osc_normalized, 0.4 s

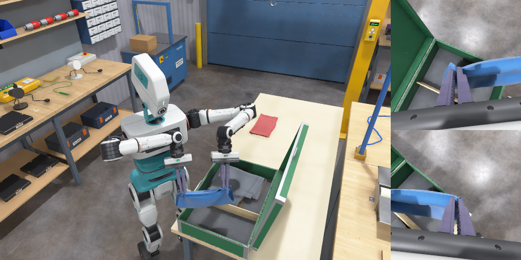R 403 -25 299, 45 -13 -88, -42 -91 -8, 6. L 487 160 300, 40 -25 -88, -42 -91 6, 7. Base. Camera 1300 -420 1319, -73 39 -57, 49 87 -4

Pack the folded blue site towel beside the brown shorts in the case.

[-0.045, 0.172, -0.020, 0.013, 0.010, -0.203, 0.91, 0.120, 0.085, -0.021, 0.010, 0.014, -0.212, 0.92, 0.000, 0.000, 0.000]
